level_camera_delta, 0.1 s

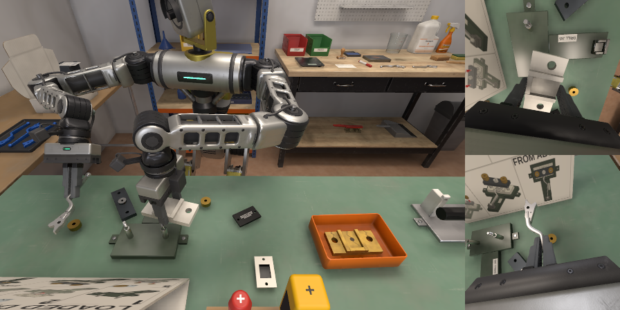R -392 416 392, 0 76 -64, -100 0 0, 5. L -143 424 353, 0 100 0, 27 0 96, 57. Base. Camera 1384, 0 60 80, 100 0 0

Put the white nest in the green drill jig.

R500500500500500500495 L458497482499480500490
